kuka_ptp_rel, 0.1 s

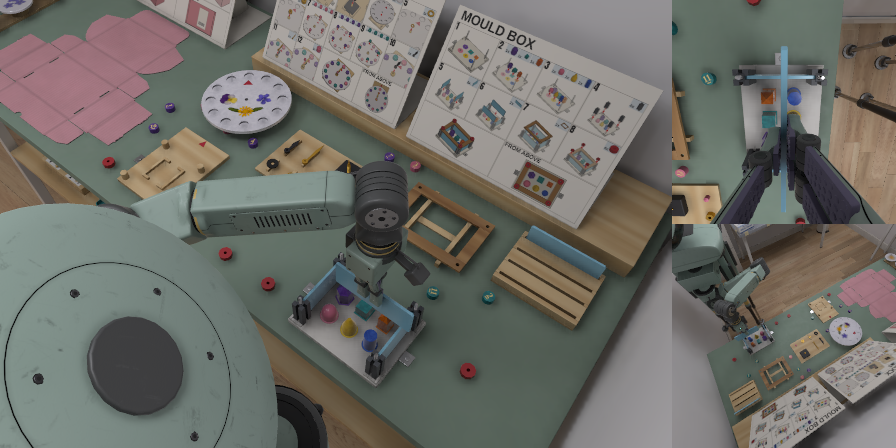R joints -98 105 63 131 61 99 37, 503 147 178, 1 0 -100, -97 -25 -1, 4. Torso joints 619. Base. Camera 188 -180 987, 35 47 -81, 80 -60 0

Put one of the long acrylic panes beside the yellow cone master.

PTP_REL {A1 -4.42, A2 -0.02, A3 -0.07, A4 2.66, A5 -0.39, A6 -1.28, A7 2.08}
GRIP(0.0)
